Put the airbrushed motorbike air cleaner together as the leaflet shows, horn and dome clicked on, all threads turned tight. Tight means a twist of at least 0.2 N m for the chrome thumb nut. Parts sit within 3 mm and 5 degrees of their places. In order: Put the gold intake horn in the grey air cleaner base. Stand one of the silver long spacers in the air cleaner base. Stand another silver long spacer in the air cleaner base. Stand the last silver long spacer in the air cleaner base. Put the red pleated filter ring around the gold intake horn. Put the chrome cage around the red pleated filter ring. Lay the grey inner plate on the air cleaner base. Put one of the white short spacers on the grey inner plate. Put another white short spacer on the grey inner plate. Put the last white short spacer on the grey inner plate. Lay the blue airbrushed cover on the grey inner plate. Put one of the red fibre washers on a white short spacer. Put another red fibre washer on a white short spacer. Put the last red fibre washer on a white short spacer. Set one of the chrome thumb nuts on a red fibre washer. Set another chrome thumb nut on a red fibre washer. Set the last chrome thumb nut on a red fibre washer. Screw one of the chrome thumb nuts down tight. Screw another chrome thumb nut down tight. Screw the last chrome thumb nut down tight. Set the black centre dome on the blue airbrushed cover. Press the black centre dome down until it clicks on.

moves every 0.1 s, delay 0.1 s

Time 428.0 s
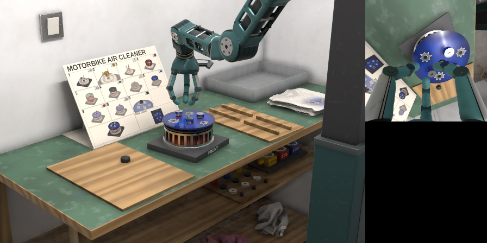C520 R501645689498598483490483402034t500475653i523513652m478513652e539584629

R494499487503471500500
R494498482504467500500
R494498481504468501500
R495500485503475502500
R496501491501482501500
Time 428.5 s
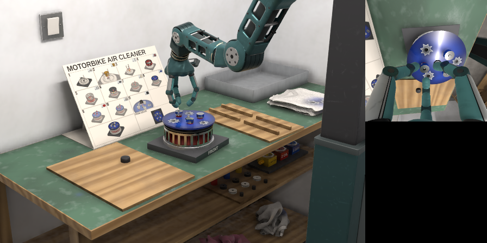C520 R498645682505599490539489408034t500475653i523513652m478513652e542589621

R497501497500491501500
R499500499
R501500500500500500500
hold
hold
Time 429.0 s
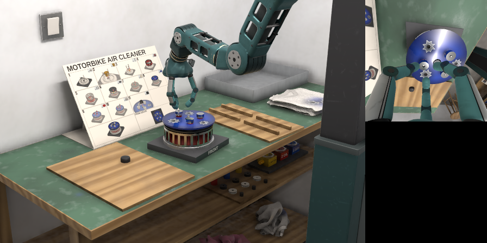C520 R497645681505599491549490414034t500475653i523513652m478513652e544590619

hold
hold
hold
hold
R500499500
hold
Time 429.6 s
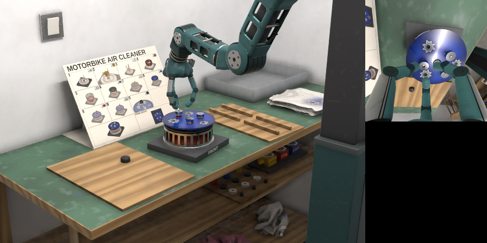C520 R497645681505599491549490413034t500475653i523513652m478513652e544590619

hold
hold
R499503501499500500500
R498507501
R498513501499500499500
R498516500
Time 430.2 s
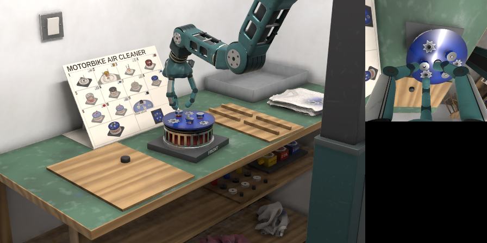C520 R497646681505599490549489414034t500475653i523513652m478513652e543590620

R498514500
R499510500
R500505501
hold
R500500500
